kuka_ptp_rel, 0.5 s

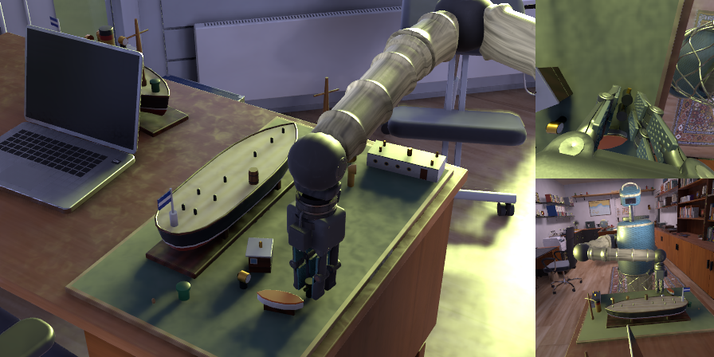R joints 94 3 84 110 -89 -83 10, 501 254 782, 0 0 -100, -99 -12 0, 26. Torso joints 496. Camera -207 948 1657, 63 -53 -56, -65 -76 -2

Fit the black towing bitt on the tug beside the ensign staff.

PTP_REL {A1 1.16, A2 0.03, A3 0.64, A4 -0.07, A5 1.09, A6 -0.29, A7 0.32}
GRIP(0.0)
